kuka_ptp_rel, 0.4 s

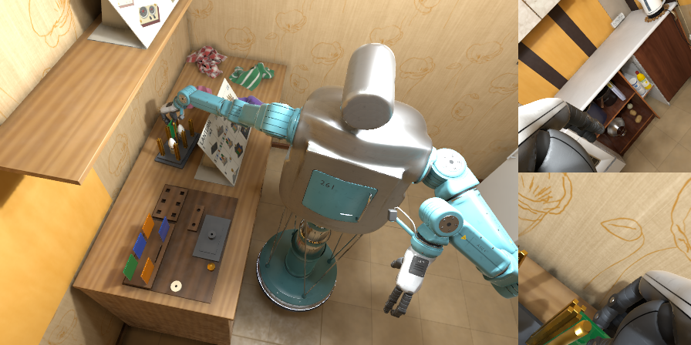R joints -38 31 95 47 47 -47 -17, -182 -789 126, -2 0 -100, 2 -100 0, 0, tips 16 40 124, 24 54 125, 7 54 125. L joints 79 43 -50 137 66 -115 76, 376 171 473, 0 0 -100, -100 0 0, 96, tips 15 12 123, 21 -106 124, 4 -106 125. Torso joints 463. Base. Camera 722 -114 1271, -56 -14 -82, -33 94 7

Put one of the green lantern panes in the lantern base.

R: PTP_REL {A1 -0.39, A2 -0.16, A3 0.11, A4 1.01, A5 -0.17, A6 -0.72, A7 0.71}
R: GRIP(4.1)
R: SET_thumb({thumb_x -2.5, thumb_y -14.6, thumb_z 4.9})
R: SET_index({index_x 1.7, index_y 9.1, index_z 2.4})
R: SET_middle({middle_x 0.9, middle_y 8.2, middle_z 2.6})
